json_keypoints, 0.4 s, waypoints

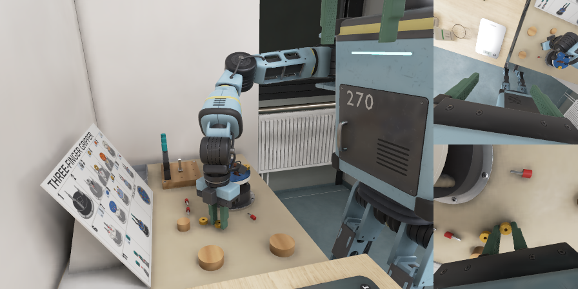R 481 -78 19, 0 0 -100, -57 82 0, 24. L 336 184 481, 0 0 -100, 0 -100 0, 110. Base. Camera 663 553 473, -26 -91 -33, -96 29 -4
{"right": {"points": [481.3, -77.9, 139.5, 493.8, -96.1, 19.5, 468.9, -60.0, 19.4]}, "left": {"points": [336.0, 183.6, 600.7, 335.6, 118.6, 480.6, 335.7, 248.6, 480.7]}, "base": [0.0, 0.0, 0.000]}

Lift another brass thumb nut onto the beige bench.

{"right": {"points": [481.4, -77.9, 134.6, 492.2, -93.5, 14.7, 470.9, -62.7, 14.6]}, "left": {"points": [336.1, 183.6, 600.5, 335.7, 118.7, 480.5, 335.8, 248.7, 480.6]}}
